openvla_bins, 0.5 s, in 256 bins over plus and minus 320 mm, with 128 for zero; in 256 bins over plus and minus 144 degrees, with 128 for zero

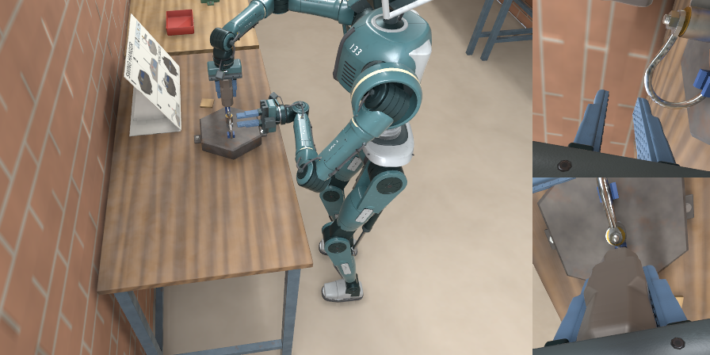R -138 -293 1548, 0 67 74, -99 11 -10, 43. L -88 -194 1508, -98 15 -14, 1 70 71, 26. Base. Camera 1138, 0 -67 -75

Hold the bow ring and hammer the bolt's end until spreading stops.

128 128 128 128 128 128 76 125 125 141 128 128 128 60 128 128 128
